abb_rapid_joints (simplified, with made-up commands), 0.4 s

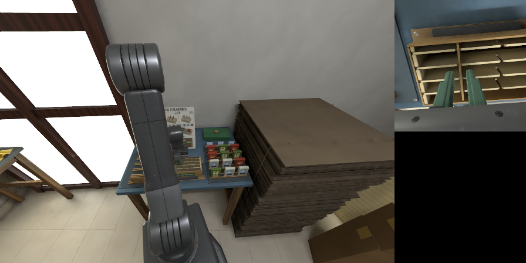R joints 5 31 114 0 34 11, 397 -95 901, 0 0 -100, -27 -96 0, 17. Torso joints 478. Base. Camera -88 -30 1530, 73 -26 -63, -34 -94 0
MoveAbsJ [5.0,31.5,114.4,0.1,33.8,10.8], v10, fine, tool0;
g_MoveTo 17.0;
Set_torso [477.7];
Set_base [0.0,0.0,0.0];

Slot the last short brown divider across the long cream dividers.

MoveAbsJ [-2.7,26.8,115.0,0.2,37.9,0.9], v150, fine, tool0;
